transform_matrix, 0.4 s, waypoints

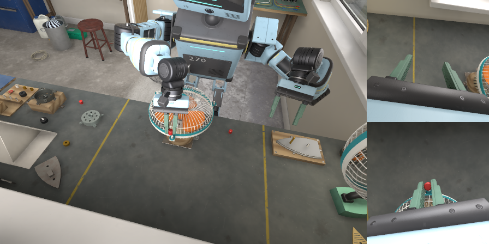R 669 -52 241, 40 7 -91, 18 -98 0, 16. L 563 316 294, 69 -15 -71, -21 -98 0, 68. Base. Camera 1091 65 797, -64 -11 -76, -22 97 4
right matrix: 0.900 0.177 0.398 0.669 0.163 -0.984 0.069 -0.052 0.404 0.003 -0.915 0.241; gripper: 0.016
left matrix: 0.694 -0.210 0.688 0.563 -0.150 -0.978 -0.147 0.316 0.704 -0.001 -0.710 0.294; gripper: 0.068
base: 0.000 0.000 0.000

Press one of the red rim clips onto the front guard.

right matrix: 0.896 0.192 0.401 0.674 0.175 -0.981 0.079 -0.047 0.409 0.000 -0.913 0.212; gripper: 0.000
left matrix: 0.694 -0.211 0.688 0.564 -0.150 -0.978 -0.148 0.315 0.704 0.000 -0.710 0.294
